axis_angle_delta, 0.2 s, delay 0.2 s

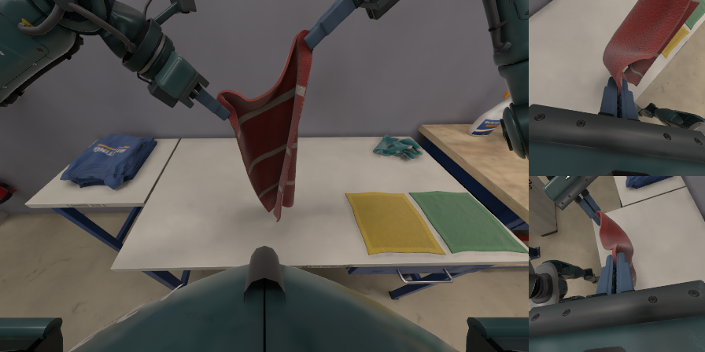R 472 -79 1386, 3 71 -70, 100 -5 0, 3. L 440 85 1276, 34 -52 -78, -84 -55 0, 3. Base. Head 0 46. Camera 110 0 1434, 70 0 -72, 0 -100 0

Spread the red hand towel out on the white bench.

right position: -1.4 -1.4 -2.2; rotation: -0.01 0.03 1.00 1.7; gripper: 0.0
left position: 0.2 2.5 2.9; rotation: 0.18 0.09 -0.98 15.6; gripper: 0.0
base: 0.0 0.0 0.0
head: -0.1 0.0
